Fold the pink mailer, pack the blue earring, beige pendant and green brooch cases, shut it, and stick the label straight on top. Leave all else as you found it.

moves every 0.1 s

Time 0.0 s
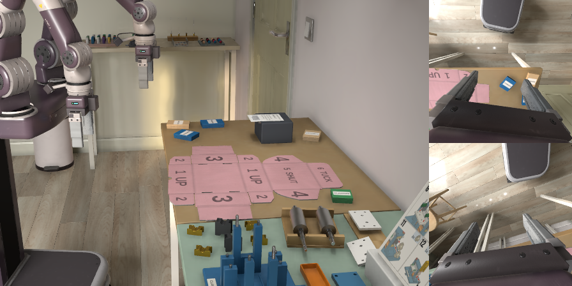C521 R412630603500600500505500600094e375519622 L447612690501600500504500600094e391521713

R499499501 L499499501
B502497501
B506491502
R500500499 B511482504
B517473507
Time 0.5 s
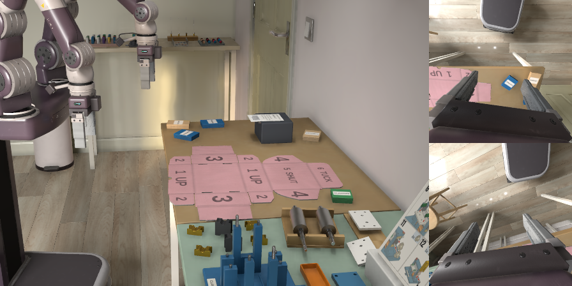C521 R416630599500600500504500600094e377519618 L449612686501600499503501600094e393521709

B523465509
B528458511
B531452512
B534448513
B535446514
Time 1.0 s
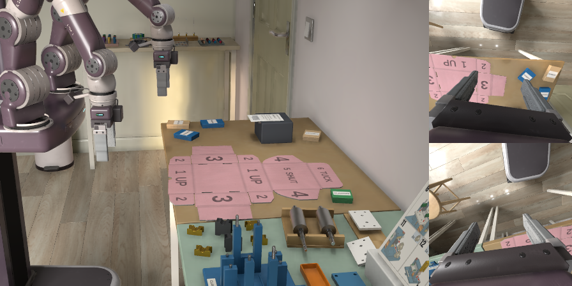C521 R435630576500600500499500600094e395519596 L465612664501600500498500600094e407521687

B536445514
B536445514
B535447513
B532451513
B529456512
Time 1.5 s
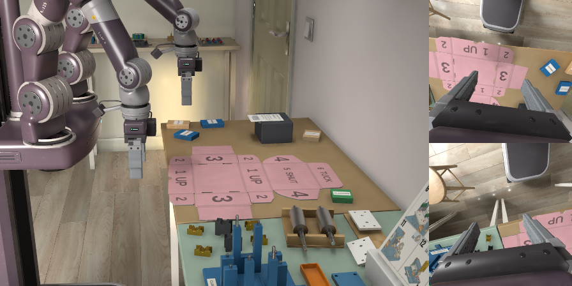C521 R459631551499600501494499600094e417519569 L484612641500600500493500600094e424521661

L498499502 B525462510
B520469507
B514477505
B509486504
hold
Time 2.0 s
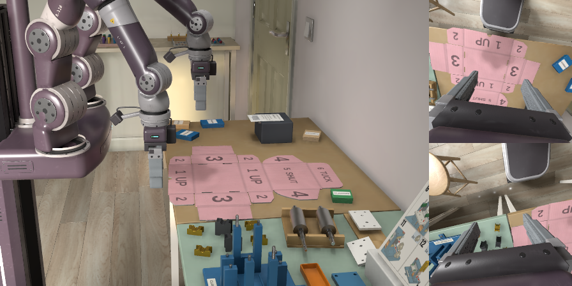C521 R469631540500600501492499600094e429518555 L492612630501600500491500600094e434521647

hold
hold
hold
hold
L500500500
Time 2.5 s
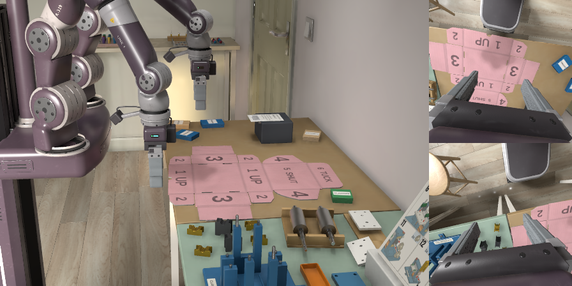C521 R469631541500600500492500600094e430519555 L492612631501600500491500600094e434521647

R499504501e500505500 L499504501e500505500
R499510501e500511500 L498510501e500511500
R499512501e499513500 L499512501e499513500
R499507500e498509501 L499507500e499509500
Re499503500
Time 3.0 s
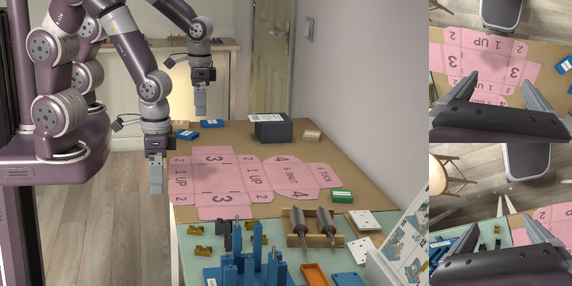C521 R469635541500600500492500600094e429523555 L492616631501600500491500600094e434526647

hold
hold
hold
R500500504500498500500 L501501501500502500500
R502505518500489499500 L507510500499511499500
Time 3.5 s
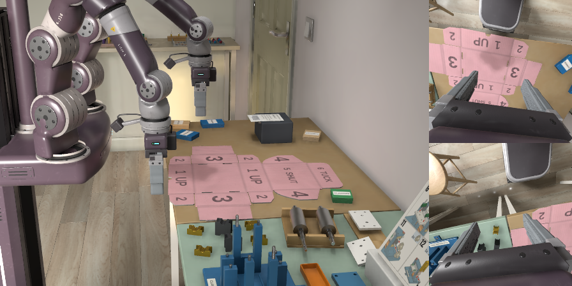C521 R469635542500600500489500599094e430523555 L493617631501600500495500600094e435526647

R504511533500478499500 L513519500497521497500
R506513540499473499500 L517523500497526496500
R506514542500473499500 L518523500497527496500
R506514542501473499500 L517523499497527497500
R506513541501473499500 L516524499497527497500
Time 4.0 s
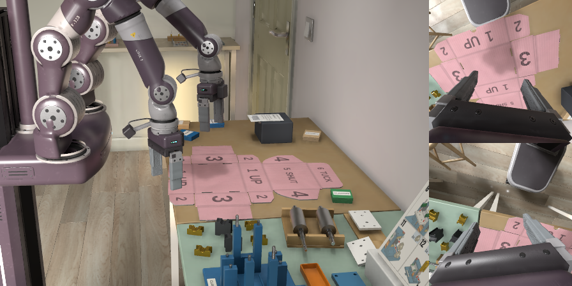C521 R473643563501600499443501582094e437526562 L502630630504600493542505590094e445531646

R506513541500472498500 L517523499497527496500
R505514542500472498500 L517523499497526496500
R505514542501473499500 L517523499497526496500
R505513541501473499500 L517523499497527496500
R506514541501473499500 L517523499496527496500
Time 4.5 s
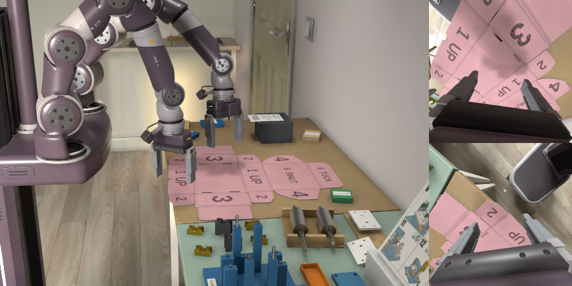C521 R477651585504600499410503543094e445531574 L512643630505599485581505558094e456541647

R506514542501473499500 L517523499496527496500
R506514542501473498500 L517523498497526496500
R505514540501473498500 L517524498497526496500
R504516534501477499500 L515524499497523496500
R503517527500482499500 L511524499498518497500
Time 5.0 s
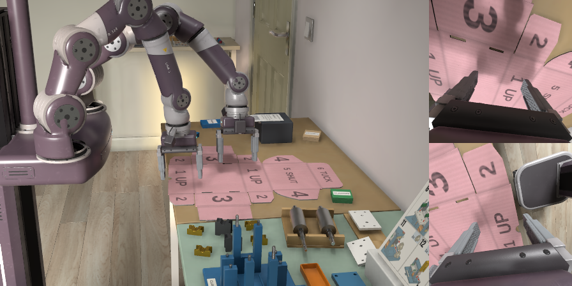C521 R480660606505600501400505498094e451539588 L521656629502598478599501514094e467554648

R501516515500490499500 L506520499499511498500
R500514505501496500500 L502516499
R499508501 L500513499
L499514499
L499515499
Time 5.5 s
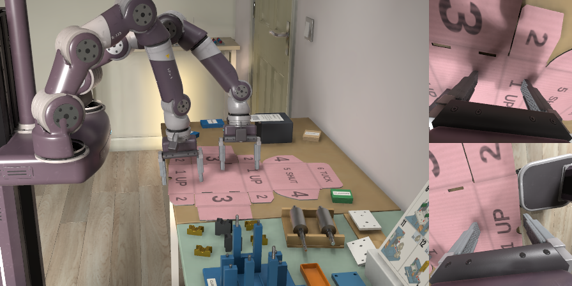C521 R480664608507600502401507492094e454543592 L523661629502598478600499508093e471560648

hold
hold
R505502500
R510501500
R510499500
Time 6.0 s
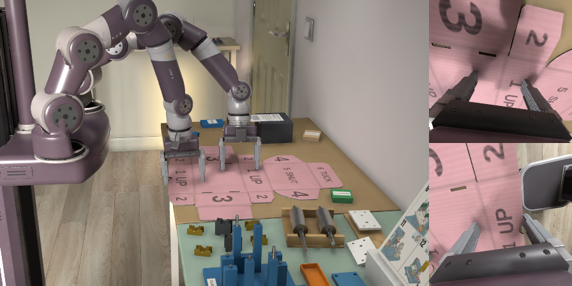C521 R482663608506600502401506492094e455544591 L523661629503598478600499508093e471561648

R506497500
R505493501
R505489501 L498515499
R508484501
R511479502
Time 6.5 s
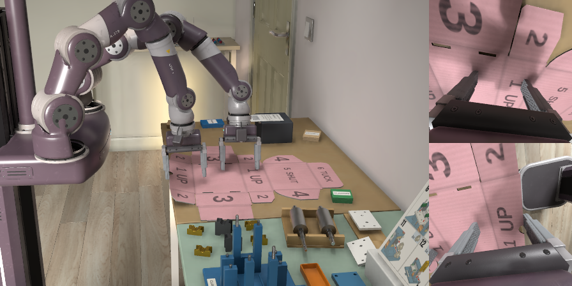C521 R483658608504600502400504492094e453541590 L523661629503598478600499509093e471561648

R516476503
R517477503
R504489501
R487505500
R482520499
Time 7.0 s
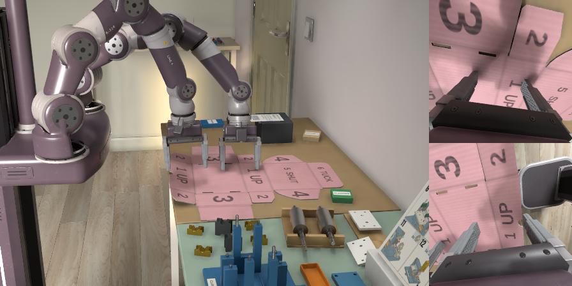C521 R482654608505600502400505492094e450537588 L523661629503598478600499509093e471560648

R487529499
R496526500
R505517501
R510507500
R511499500
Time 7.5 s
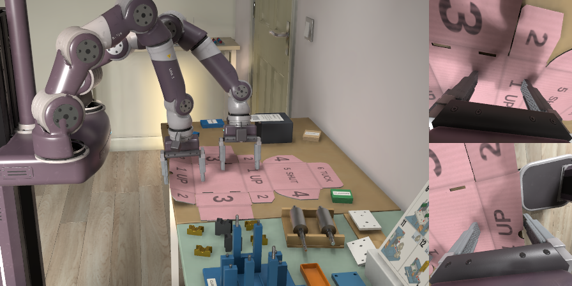C521 R482663608505600502400505492094e454544591 L523661629503598478600499509093e471560648

R509493500
R506486501
R509479501
R513478501
R520478502
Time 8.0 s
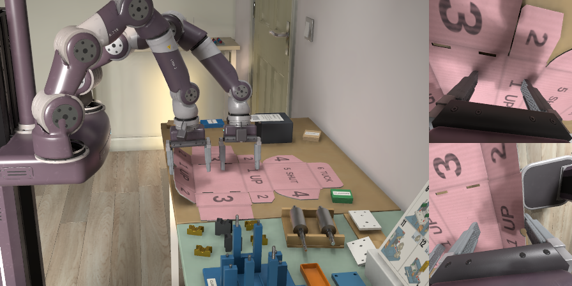C521 R486654608505600502400505492094e452540588 L523661629503598478600499509093e471560648

R525481502
R532487500
R536495496
R536503492
R533508491
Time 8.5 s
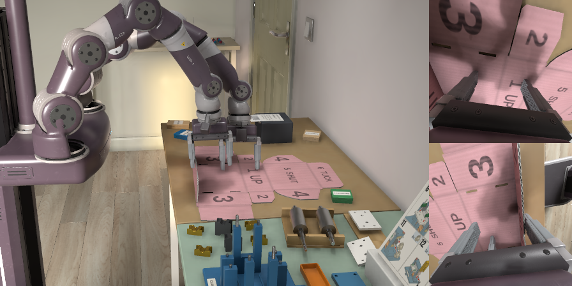C521 R502650607504600502400504492094e458542586 L523661629503598478600499509093e471560648

R528512491
R523516492
R517516495
R511515498
R509515498
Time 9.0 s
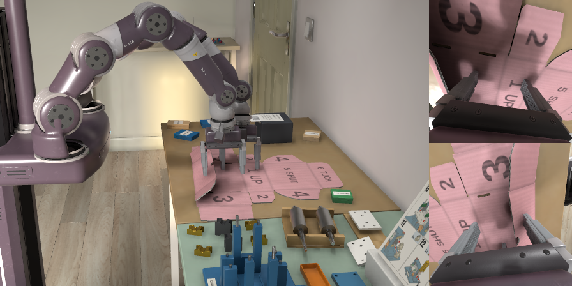C521 R510655605502600502400503493094e465548585 L523661629503597478600499509093e471561648

R508516498
R507516498
R507517498
hold
hold
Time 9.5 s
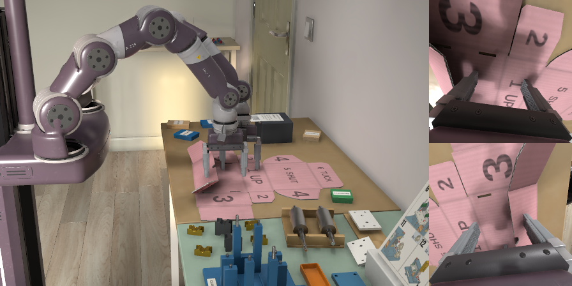C521 R510657605500600502400501493094e467550586 L523661629503597478600499509093e471561648

hold
hold
hold
hold
R504511498
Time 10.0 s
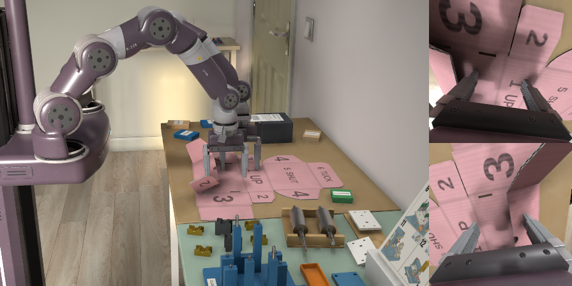C521 R511658605502600502400502493094e467551586 L523661629503597478600499509093e471561648

R503509498
R503509498
R502509498
R502509497
hold
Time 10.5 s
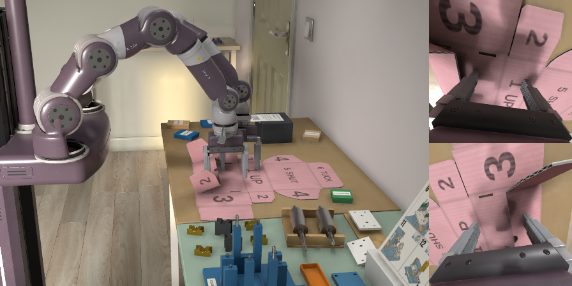C521 R511658605503600503400503493094e467551586 L523661629503597478600499509093e471561648

hold
hold
hold
R502511498
R502513498
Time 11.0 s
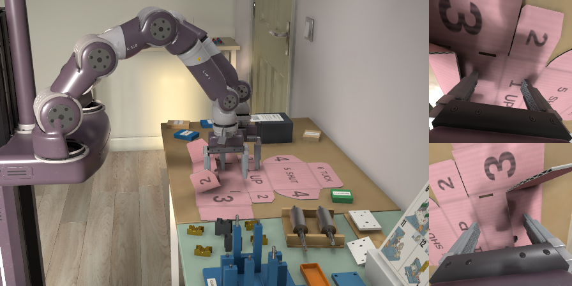C521 R511659605503600503400503493094e467551586 L523661629503597478600499509093e471561648

hold
R502511497
R500504497
R498496495
R492490486
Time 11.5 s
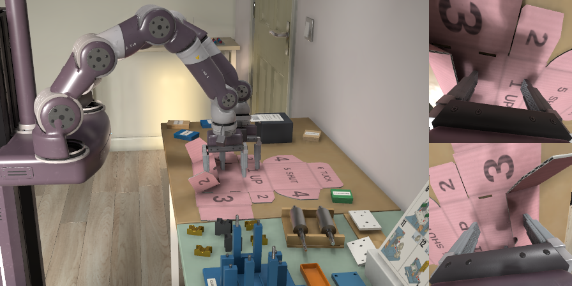C521 R510657604503600502400504493094e466550585 L523661629503597478600499509093e471560648

R487486476
R481490469
R478497466
R480504463
R484510461499500500500
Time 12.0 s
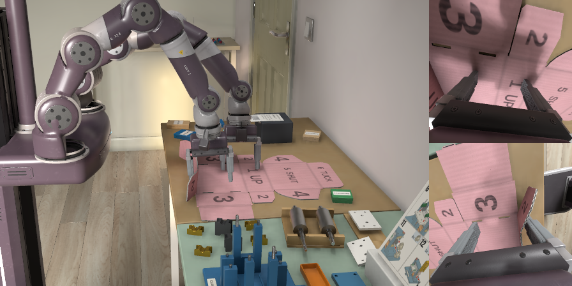C521 R500655586505600503400506492094e460541576 L523661629503598478600499509093e471560648

R494517460498500500500
R502519462
R504513476498500500500
R502505491
hold
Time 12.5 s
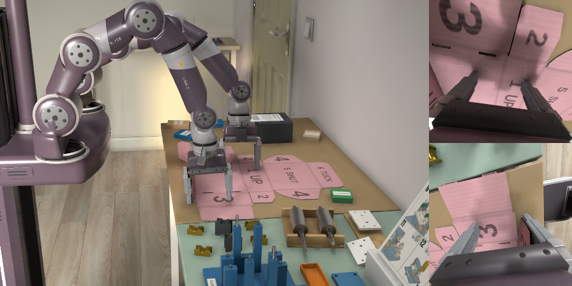C521 R499661573506600501400506492094e463544569 L523661629503598478600499509093e471560648

hold
hold
hold
R502501501
R503501501
hold
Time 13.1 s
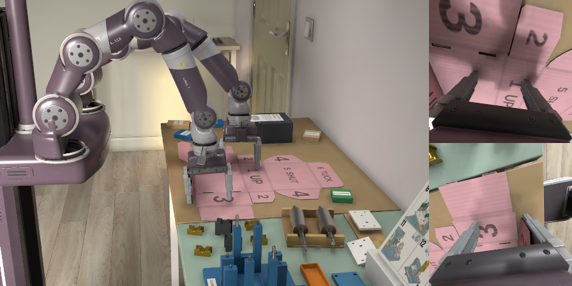C521 R500661573506600500400506492094e463544569 L523661629503598478600499509093e471560648

hold
hold
R512500500503503498486
R522499500506507497464
R520499505508514499500
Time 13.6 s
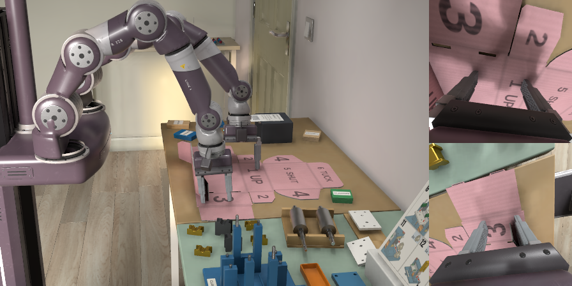C521 R505660573509599506400509500058e464545567 L523661629503598478600499509093e471560648

R513500511509520503478
R505500518507524507500
R499500523505526511484
R493502526504526514500
R490502528503526516494
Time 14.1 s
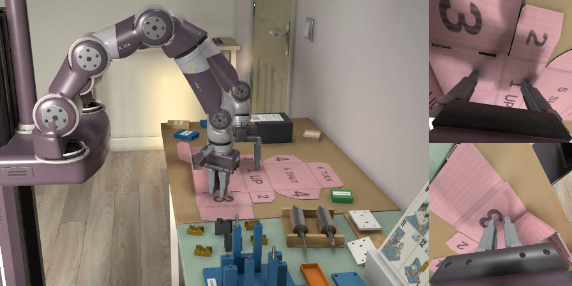C521 R505660584495599515412489546014e468548570 L523661629503598478600499509093e471560648

R487502528499526517500
R485503527494526517500
R484503523487526513500
R483502517482525507500
R487501510485525503500
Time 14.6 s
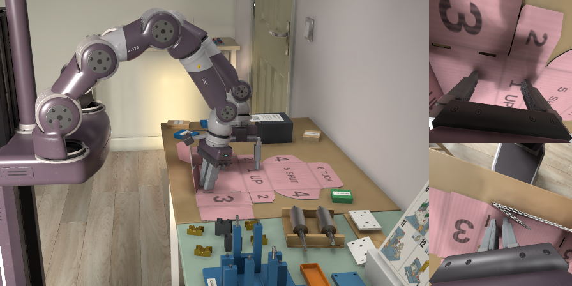C521 R496661596479598502447487584014e470551581 L523661629503598478600499509093e471560648

R496500502492524499512
R512497492498521495500
R528494484502517492530
R538494483503514492500
R542495487502511493521
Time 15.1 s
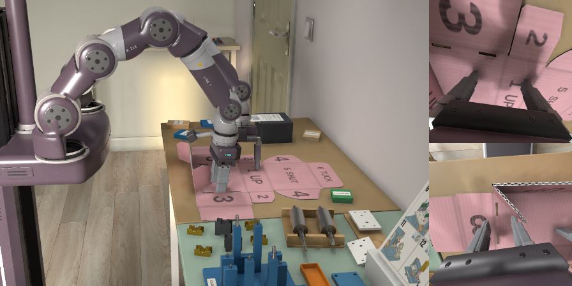C521 R508659590490599506478492597060e470550577 L523661629503598478600499509093e471560648

R544497491500508495500
R545498492499506496522
R546498492499506495500
R543500493499506495505
R532506495499504497500
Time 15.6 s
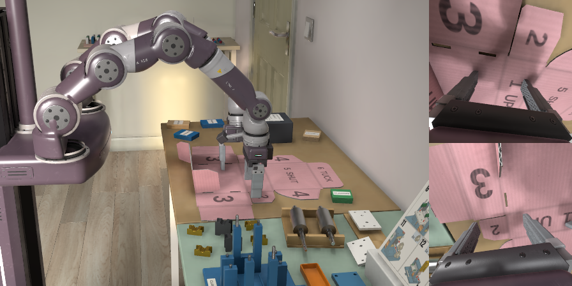C521 R531658586498600506490494599094e477558574 L523661629503598478600499509093e471560648

R519513498499502498500
R509516499
R503514500
R501508500
R500506501
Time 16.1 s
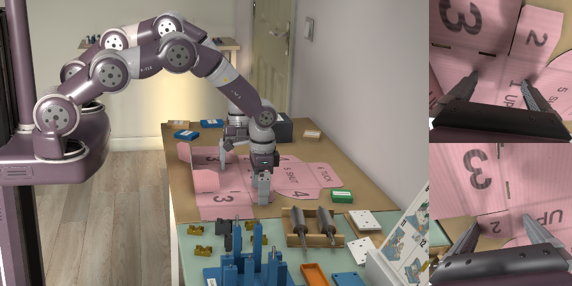C521 R534663586500600504491496600094e481564574 L523661629503598478600499509093e471560648

hold
hold
R500504504
R499502507
R499500507
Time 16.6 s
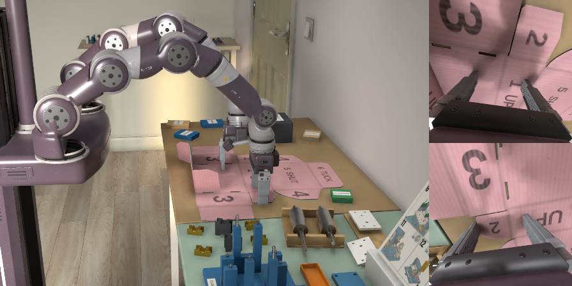C521 R534663586500600503491497600094e480564575 L523661629503598479600499509093e471560648

R500497506
R500493506502500500500 L498515499
R500490506
R499486508
R499483511
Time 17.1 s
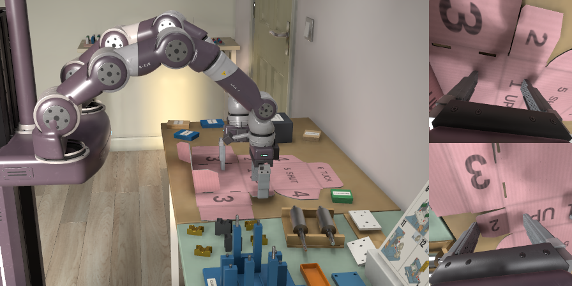C521 R534657587500600504491496600094e479561575 L523661629503598479600499509093e471560648

R499480516
R499481517
R500494505
R501509489
R502521483
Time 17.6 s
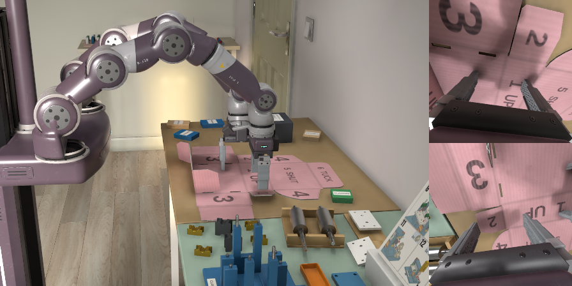C521 R533654588500600505491495599094e477558575 L523661629503598478600499509093e471560648

R502526487
R501523497
R500517504
R500508508
R500500509
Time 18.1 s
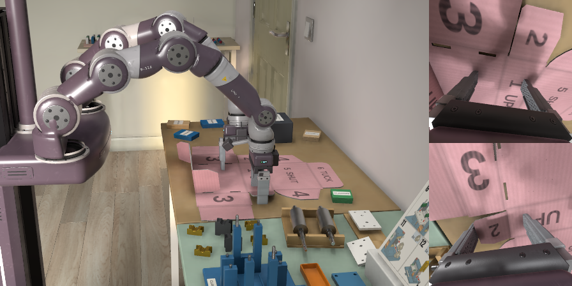C521 R533663587500600505491495599094e480564575 L523661629503598478600499509093e471560648

R500494507
R500489507
R500485509
R500481512
R500481517
